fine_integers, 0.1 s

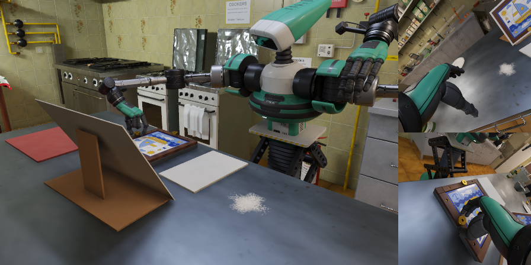R 493 -413 51, -1 3 -100, -49 87 3, 34, tips 15 22 125, 24 71 125, 7 71 125, -10 40 66, -21 39 59. L 380 366 307, 16 0 -99, -99 0 -16, 96, tips 15 12 123, 21 -106 124, 4 -106 125, -13 -107 122, -28 -104 102. Base. Camera 1163 598 468, -68 -65 -34, -69 72 -1
49279,-41305,5071,-7870,30383,503,3411,1494,2228,12465,2406,7133,12508,672,7144,12509,-1020,4025,6637,-2123,3936,5942,37969,36607,30662,-21433,21331,-1660,9600,1504,1199,12309,2109,-10567,12423,396,-10620,12530,-1255,-10690,12154,-2813,-10439,10221,0,0,0

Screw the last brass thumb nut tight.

49086,-41435,4982,-8410,30436,371,3400,1509,2227,12469,2405,7092,12505,680,7173,12488,-1025,4045,6587,-2154,3933,5876,37930,36590,30688,-21430,21336,-1670,9600,1504,1198,12309,2110,-10566,12423,396,-10620,12530,-1255,-10690,12154,-2813,-10439,10221,2,-6,0
